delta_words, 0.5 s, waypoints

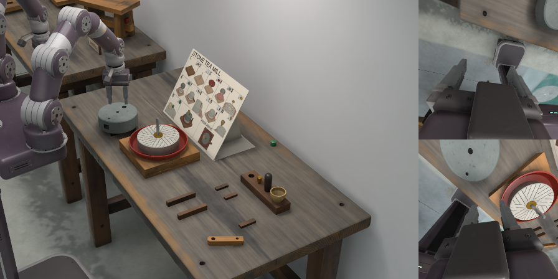R -340 1197 2083, 0 100 1, 100 0 0, 50. L -648 1152 2270, 0 100 0, 59 0 -81, 94. Base. Camera 1395, 0 55 83, 100 0 0

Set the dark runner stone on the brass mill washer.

R right 1 tipaway 0 L right 1 B499639393
